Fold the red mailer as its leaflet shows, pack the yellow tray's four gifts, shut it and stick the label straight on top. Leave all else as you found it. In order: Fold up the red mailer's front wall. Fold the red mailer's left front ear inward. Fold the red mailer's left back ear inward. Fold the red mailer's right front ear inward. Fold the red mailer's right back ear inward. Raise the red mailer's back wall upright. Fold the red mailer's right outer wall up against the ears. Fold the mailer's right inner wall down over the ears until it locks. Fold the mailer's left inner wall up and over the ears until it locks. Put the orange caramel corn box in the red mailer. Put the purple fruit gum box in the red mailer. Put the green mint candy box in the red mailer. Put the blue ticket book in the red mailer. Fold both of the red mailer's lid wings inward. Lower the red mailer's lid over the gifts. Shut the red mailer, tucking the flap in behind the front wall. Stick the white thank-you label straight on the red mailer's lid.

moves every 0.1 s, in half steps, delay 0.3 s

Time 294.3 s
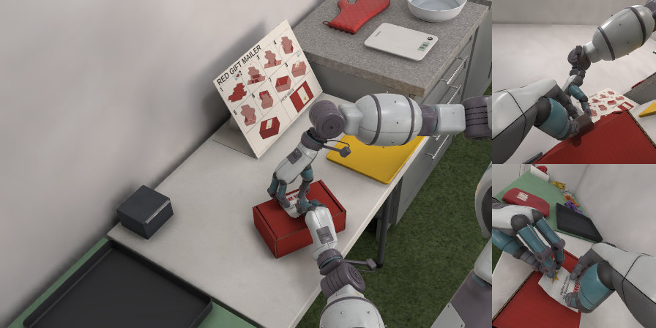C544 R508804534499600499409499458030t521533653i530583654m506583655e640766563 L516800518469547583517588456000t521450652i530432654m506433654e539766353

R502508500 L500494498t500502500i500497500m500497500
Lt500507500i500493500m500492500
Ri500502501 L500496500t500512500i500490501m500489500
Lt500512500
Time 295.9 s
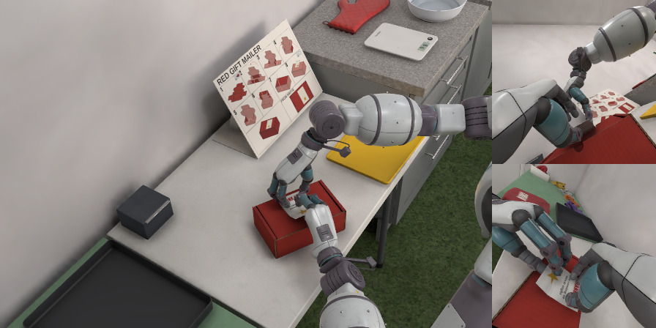C544 R508804534500600500409499458030t521533653i530584655m506584655e640766563 L516799518469547583517588456023t521464653i530421654m506421654e539766352

Rt500499500
hold
hold
Ri500500501m500501500
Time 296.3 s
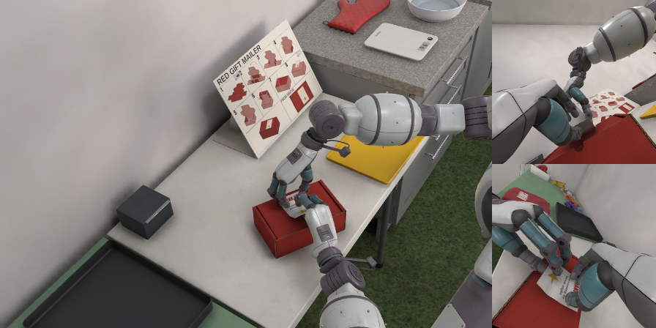C544 R508804534500600500409500458030t521534654i530584655m506583655e640766563 L516799518469547583517588456021t521463653i530421654m506421654e539766352

Rt500499500 L501500496
L509500478t500500499
Rt500499500i500501500 L516500463t500500499
L519496458
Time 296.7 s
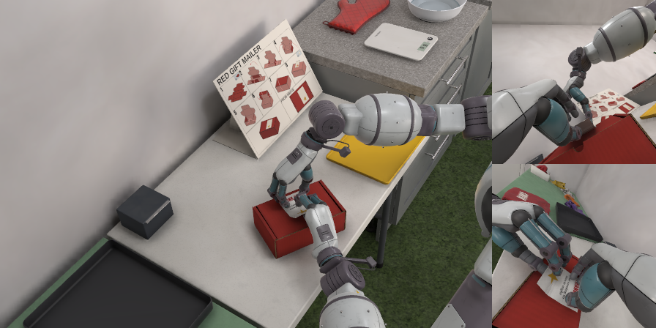C544 R508804534500600500409500458030t521533654i530584655m506583655e640766563 L516799518469547583517588456021t521463654i530421654m506421654e539766352

Ri500500499 L516486463
Rt496498500 L509468480
L497456505
Rt495498500 L483462533
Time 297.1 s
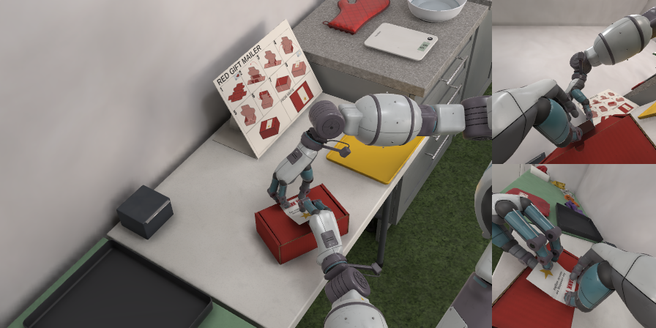C544 R508804534500600499409500458030t524534653i530584655m506584655e640766563 L519798512469547583517588457023t522464653i530421654m506421654e540764348

L477482546
Rt497499500 L479512542t499499500
L486534529
L492544513
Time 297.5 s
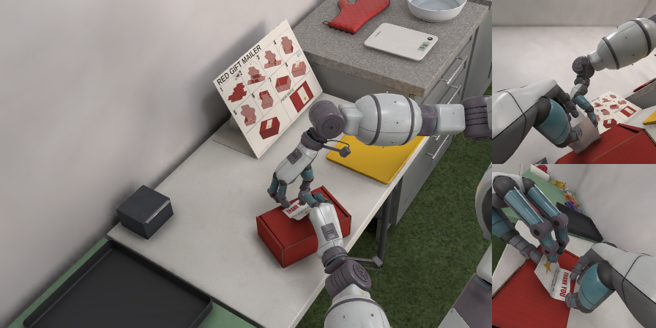C544 R508804534500600500409500459031t521532653i530584654m506584655e640766563 L518791515469547583517589457022t522463653i530421654m506421654e540763346

L497540505
L498534500
L500526502
Rt500500501 L499516504t501501501
